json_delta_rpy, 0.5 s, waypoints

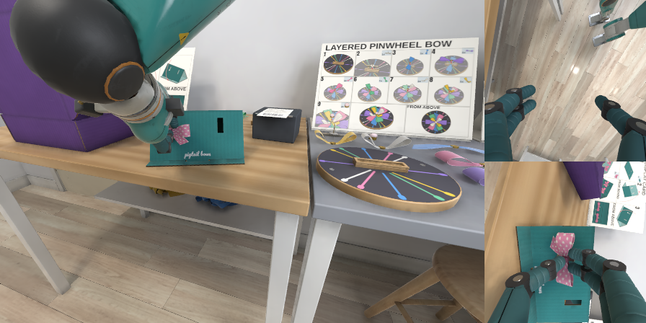R 567 -51 72, 85 -21 -48, 47 -12 88, 3, tips 0 -8 144, 12 12 146, -12 11 145. L 386 222 137, 7 -3 -100, -94 33 -7, 85, tips 0 52 145, 12 -50 146, -12 -50 147. Base. Head -24 25. Camera 181 -38 171, 83 -37 -43, -41 -91 0

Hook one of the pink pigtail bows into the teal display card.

{"right": {"position": {"x": 2.7, "y": -1.2, "z": 3.1}, "grip": 0.01, "thumb": {"thumb_x": 0.0, "thumb_y": 1.8, "thumb_z": -0.6}, "index": {"index_x": 0.0, "index_y": -1.5, "index_z": 0.4}, "middle": {"middle_x": 0.0, "middle_y": -0.5, "middle_z": 0.9}}, "left": {"position": {"x": 0.0, "y": 0.0, "z": -0.3}, "thumb": {"thumb_x": 0.0, "thumb_y": 0.2, "thumb_z": 0.0}, "index": {"index_x": 0.0, "index_y": -0.3, "index_z": 0.0}, "middle": {"middle_x": 0.0, "middle_y": 0.0, "middle_z": -0.1}}, "base": {"forward": 0.1, "left": 0.0, "turn_left": 0.0}}
